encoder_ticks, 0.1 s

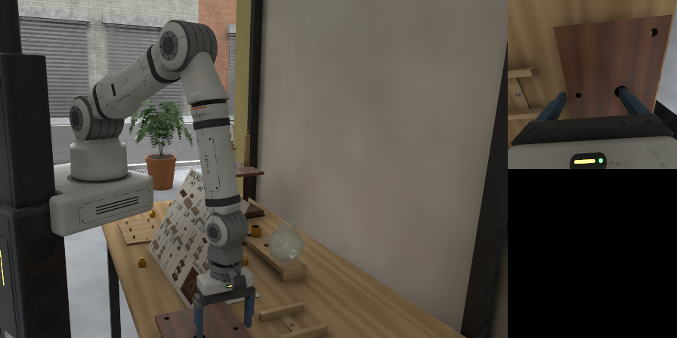R joints 94 59 108 -1 13 25, 23 -479 767, 0 0 -100, -88 47 0, 100. Torso joints 599. Base. Camera -592 -984 1293, 79 57 -22, 59 -81 3
3121,2720,3280,2037,2193,2332,100,599,0,0,2048

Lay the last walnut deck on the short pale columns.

3121,2729,3275,2036,2188,2332,100,599,0,0,2048
